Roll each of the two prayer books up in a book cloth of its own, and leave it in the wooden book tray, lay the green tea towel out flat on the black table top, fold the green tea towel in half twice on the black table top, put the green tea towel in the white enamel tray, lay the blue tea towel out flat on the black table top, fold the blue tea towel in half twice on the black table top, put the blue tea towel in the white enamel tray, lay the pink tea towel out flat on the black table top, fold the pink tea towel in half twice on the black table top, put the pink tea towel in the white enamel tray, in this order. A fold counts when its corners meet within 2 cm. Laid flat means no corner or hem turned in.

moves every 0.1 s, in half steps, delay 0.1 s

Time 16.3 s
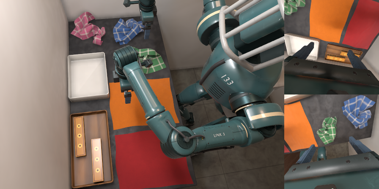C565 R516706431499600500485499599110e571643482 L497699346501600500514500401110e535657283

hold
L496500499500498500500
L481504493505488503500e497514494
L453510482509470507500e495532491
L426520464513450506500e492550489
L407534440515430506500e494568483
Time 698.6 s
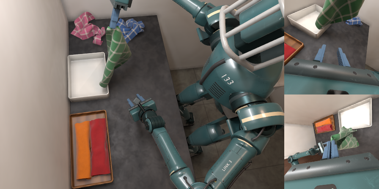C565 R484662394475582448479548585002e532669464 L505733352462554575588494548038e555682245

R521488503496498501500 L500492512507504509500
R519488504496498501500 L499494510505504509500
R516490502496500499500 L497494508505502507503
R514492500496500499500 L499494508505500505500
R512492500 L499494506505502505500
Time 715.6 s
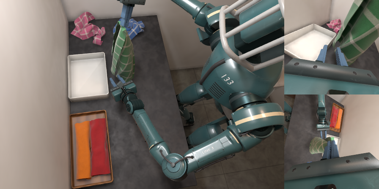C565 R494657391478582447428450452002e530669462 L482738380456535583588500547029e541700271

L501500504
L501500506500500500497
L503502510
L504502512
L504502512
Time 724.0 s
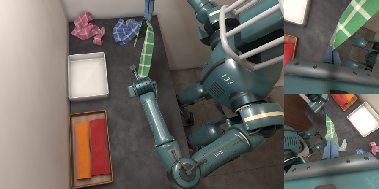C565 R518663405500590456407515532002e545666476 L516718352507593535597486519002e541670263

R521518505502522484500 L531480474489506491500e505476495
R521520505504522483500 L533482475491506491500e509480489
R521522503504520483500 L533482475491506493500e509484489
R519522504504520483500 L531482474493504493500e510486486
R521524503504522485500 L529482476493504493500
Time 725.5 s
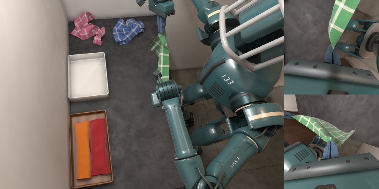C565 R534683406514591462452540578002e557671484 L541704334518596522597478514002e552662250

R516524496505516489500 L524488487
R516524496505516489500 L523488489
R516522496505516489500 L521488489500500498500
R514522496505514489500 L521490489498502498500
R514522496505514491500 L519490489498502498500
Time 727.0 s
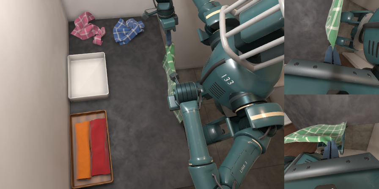C565 R543697403522591466489538592002e560673485 L554697328523596518596475513002e557658245

hold
hold
R500500500
hold
hold
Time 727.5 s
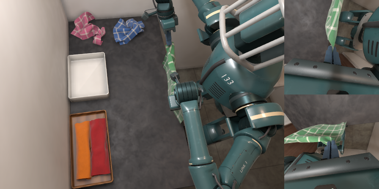C565 R543697403522591466489537592002e560673485 L554697327523596518596475512002e558658245

hold
R500500502 L500500498
R499500504 L499500496
R499500506 L501500494
R499500506 L501500494
R499500506 L501500494
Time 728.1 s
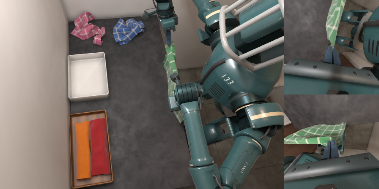C565 R543697404522591466489537592002e561673486 L554697326523596518596475512002e558658244

R499500506 L501500494
hold
R500500502
hold
hold
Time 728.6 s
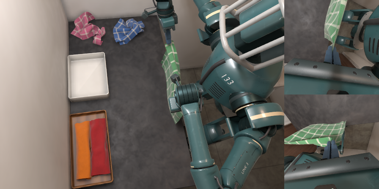C565 R542697405522591466489538592002e562673486 L554697326523596518596475512002e559659244

hold
hold
hold
hold
hold
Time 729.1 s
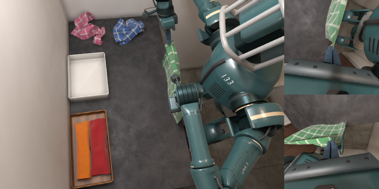C565 R542697405522591466489538592002e562674486 L554697326523596518596475512002e559659244

hold
hold
hold
hold
hold
R504504501 L504504499500500498500
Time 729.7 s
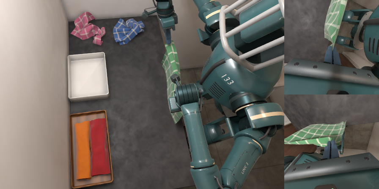C565 R542697405522591466489537592002e562674486 L554697326523596518596475512002e559659244

R506506501502500498500 L508510501
R510510503 L512514500499500496500
R512512502501500496500 L514514502e502500498
R512514502 L514516502501500496500e504502497
R510514501500500498500 L514518502501500496500
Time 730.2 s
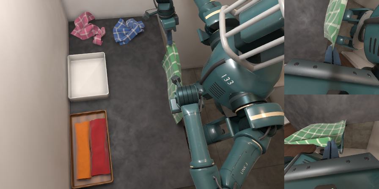C565 R545700405524591466490537592002e564674487 L558701326525595518595472513002e559659243

R508516501500500498500 L510520501
R506516501 L506520501500500498500
R500516502 L500518500
R494518501 L494518499
R490520497 L490520497
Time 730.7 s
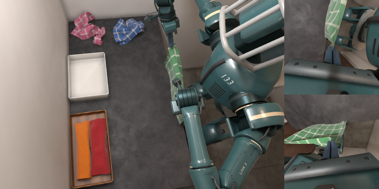C565 R546705405525591466490537592002e566675488 L559706326527595518595470512002e559662243

R486520498 L486520498
R482520498 L481520497
R477522497 L477522497
R477524497 L477522497
R477524497 L477522497
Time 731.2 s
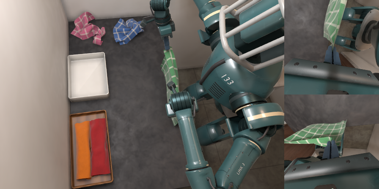C565 R541710405525591466490537592002e563676487 L554711326527595518595470512002e558666243

R477524497 L477524495
R475524497 L475524495
R473526498502500500500 L475526495
R473528496 L473526496
R471528496502500502500 L469528496
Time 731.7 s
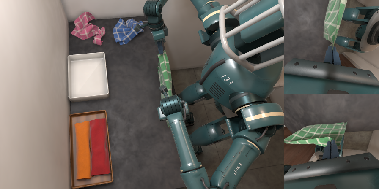C565 R535717404526591467490537592002e558679485 L547718324527595518595470512002e557670243

R469528496 L467528494498500500500
R467528496502500502500e478502489 L467528494498500498500
R467528496502502502500 L467528494
R465528497505502503500 L467528494
R465530495505500503500 L467530494e493504507
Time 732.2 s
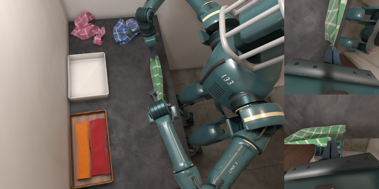C565 R526724402524592468490535593002e553681482 L538726323528594517594470513002e555674245

R465530495 L465530495e491506507
R465530495502500502500 L463528493500500500500
R465530497503500504500 L465528495
R467530496505500503500 L465528495
R467528496 L467528494498500498500
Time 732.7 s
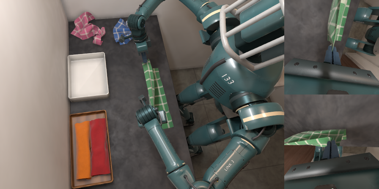C565 R515733401522593471489532594002e547683477 L528735322528594517594469512002e552677248

R467526494504500501500 L469528494
R467528496505500503500 L467526494
R469528496 L467526494
R467530496503500504500 L469528496
R465530497505500503500 L467528494500500500500
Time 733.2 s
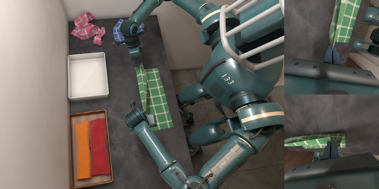C565 R506741399521594474488529595002e541687472 L519742320529594516594469513002e549681252

R467528496 L467528494500502498500
R467528494505500503500 L467530494
R467530496 L467530494
R467530496505500503500 L467528494498500500500
R467528496505500503500 L469526494
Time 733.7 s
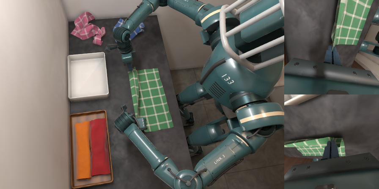C565 R497749398518595477488526596002e536690467 L510750319530594516594468512002e545685257

R469526496505500503500 L469524494
R471524496505500503500 L471524496500500500500
R475522497505500503500 L473522496
R478520499505500503500 L477520497500500498500
R477518497505500503500 L479516497
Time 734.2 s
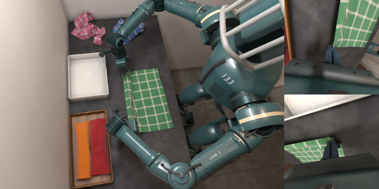C565 R490755397516597480487522597002e532693461 L503756318531594515594467512002e542688263

R479518497505500503500 L481516497498500500500
R482516498506500503500 L481514496
R484514500506500503500 L483514496
R484514498505500505500 L483512496
R484512498505500505500 L486510498
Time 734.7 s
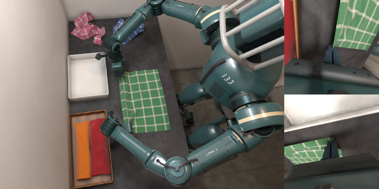C565 R485759396513598484486518597002e530694457 L498760317531594514594467513002e540690267

R486510498506500503500 L486508498
R490508499 L490508497
R494506501502500502500 L492506499
R496504501502500502500
hold
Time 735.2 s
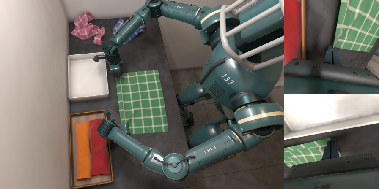C565 R482761396511599487486514598002e528695455 L495762317531594514594467513002e539691270

hold
L500500498
R500502502500500500510 L500500498500500500510
R500502502502500500506 L500500498500500500509
R499498504502500502506 L500500500500500500516
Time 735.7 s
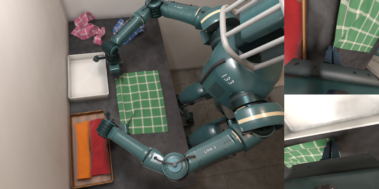C565 R482762396511599488486513598011e528695455 L495762316531594514594467513011e539691269

R499496504504500501500 L500498502
R499496506504500501505 L500498500500500500510
R501494504504500501500 L501496496
R501490504504500501503 L501494490
R499490504506498501500 L502492484500500502500
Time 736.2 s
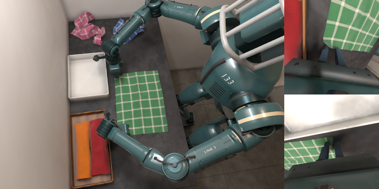C565 R482761397509599492486510599021e528694455 L495762316531594514594467513021e540690269

R499490504506498503500 L503490479499500504500
R500488502505500503500 L501490480499500504500
R500490502 L502490486499500504500
R500492500502500502500 L503492494499500504500
R500494500 L506494499499500504503
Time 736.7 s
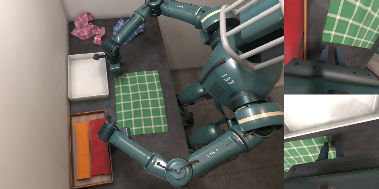C565 R482758398507600496485505599021e528692455 L496759311527595513595471513021e542688263

R500494500502500502500 L510494503499500506500
R500496500503500504500 L517494506497500508503
R500496498 L521492507495500509500
R500496498502500502500e498490502 L525492507495500509500
R500494498503500504500 L530494510495500511500e511484478
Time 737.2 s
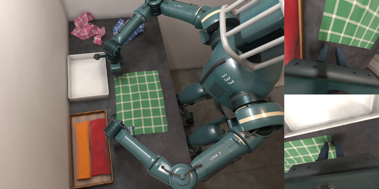C565 R482756398505600498485503599021e527691455 L500757313521597511597478514026e545686258

L532496510495500511504
R502496500500500502500 L532492512495500511500
R502498500500500502500 L534494512495500509500
R500496500501500504500 L534494512495500511500
R500496500 L534496512495500511504
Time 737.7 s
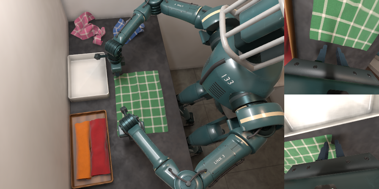C565 R482755398502600499485502599021e527690456 L509756315511599506598488515030e548683253

R502496498502500502500 L532496510495500509500
R502498498502500502500 L529496508495500507500
R500498498500500502500 L525496509495500507500
L523496509497500506500
R500500500500500502500 L519498507497500506500
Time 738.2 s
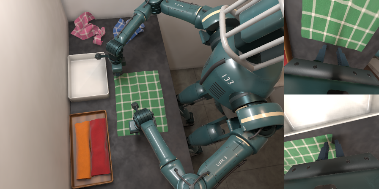C565 R482755397500600500485500599021e527690456 L517754318503600501599497515034e549681252

R502500500 L513498504
hold
L502500500
R500500500
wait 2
R500502502
R503506506
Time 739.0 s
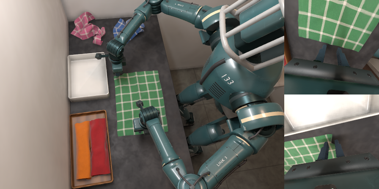C565 R482755397500600500485500599021e528690456 L519754319501600500599499515034e549681252

R505512507502500500500
R505514509
R503514510502500500500
R503514510
R503514508
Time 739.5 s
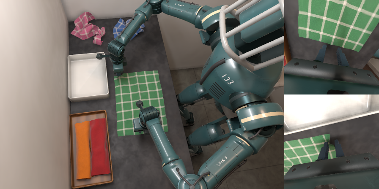C565 R483758400500600501485499599021e529691457 L519754319501600500599499515034e549681252

R503512504
R502510502
R502510498
R499508496
R499506496
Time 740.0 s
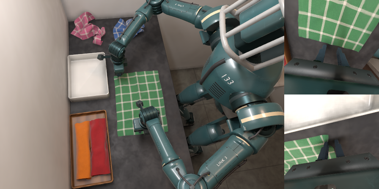C565 R484761400500600501485499599021e529692457 L519754319501600500599499515034e549681252

R501506496
R501506494
R501506494
R501504494
R499504496
